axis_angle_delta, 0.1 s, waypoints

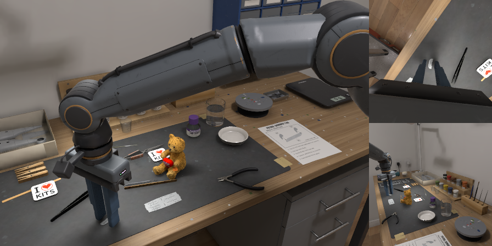R 510 591 12, 0 -1 -100, 86 50 0, 28. Camera -9 682 544, 75 -41 -51, -48 -88 0

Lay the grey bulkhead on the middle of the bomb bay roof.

position: 0.0 0.0 0.0; rotation: 0.59 0.80 -0.04 0.5; gripper: 2.3
